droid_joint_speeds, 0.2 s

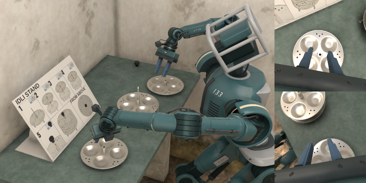R joints 60 127 -52 136 -53 59 -32, 280 -363 128, 38 33 -86, 65 -76 0, 40. L joints 117 24 -128 76 -38 48 -41, 588 74 90, 18 -47 -86, -94 -34 -1, 40. Torso joints 249. Base. Camera 572 1268 1090, -9 -83 -55, -99 11 0

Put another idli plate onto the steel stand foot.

[0.38, 0.50, -0.92, -0.26, 0.11, 0.13, -1.08, 0.64, 0.00, 0.00, 0.00, 0.00, 0.00, 0.00, 0.00, 0.64, 0.000, 0.000, 0.000, 0.00]
